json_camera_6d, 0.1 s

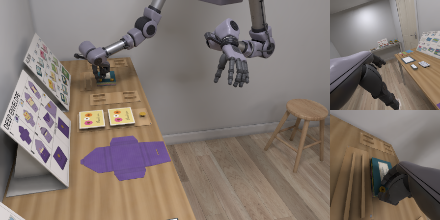R -358 -177 1687, -3 86 51, 36 -47 81, 23, tips 16 28 125, 22 66 126, 5 65 125, -11 39 64, -27 37 57. L 210 -103 1085, -26 96 7, -34 -16 93, 96, tips 15 12 123, 26 -105 124, 5 -106 125, -16 -106 122, -40 -102 103. Base. Camera 752, 3 -86 -50
{"right": {"position": [-0.358, -0.177, 1.687], "rotation": [-0.932, -0.207, 0.296, 0.360, -0.469, 0.806], "gripper": 0.023, "thumb": [0.016, 0.028, 0.125], "index": [0.022, 0.066, 0.126], "middle": [0.005, 0.065, 0.125], "ring": [-0.011, 0.039, 0.064], "little": [-0.027, 0.037, 0.057]}, "left": {"position": [0.210, -0.103, 1.085], "rotation": [-0.904, -0.221, -0.365, -0.335, -0.162, 0.928], "gripper": 0.096, "thumb": [0.015, 0.012, 0.123], "index": [0.026, -0.105, 0.124], "middle": [0.005, -0.106, 0.125], "ring": [-0.016, -0.106, 0.122], "little": [-0.040, -0.102, 0.103]}, "base": [0.000, 0.000, 0.000]}

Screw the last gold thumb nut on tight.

{"right": {"position": [-0.357, -0.185, 1.684], "rotation": [-0.932, -0.207, 0.297, 0.361, -0.470, 0.805], "gripper": 0.023, "thumb": [0.015, 0.028, 0.125], "index": [0.022, 0.066, 0.126], "middle": [0.005, 0.066, 0.125], "ring": [-0.012, 0.040, 0.066], "little": [-0.027, 0.037, 0.059]}, "left": {"position": [0.210, -0.103, 1.085], "rotation": [-0.904, -0.221, -0.365, -0.335, -0.162, 0.928], "gripper": 0.096, "thumb": [0.015, 0.012, 0.123], "index": [0.026, -0.105, 0.124], "middle": [0.005, -0.106, 0.125], "ring": [-0.016, -0.106, 0.122], "little": [-0.040, -0.102, 0.103]}, "base": [0.000, 0.000, 0.000]}
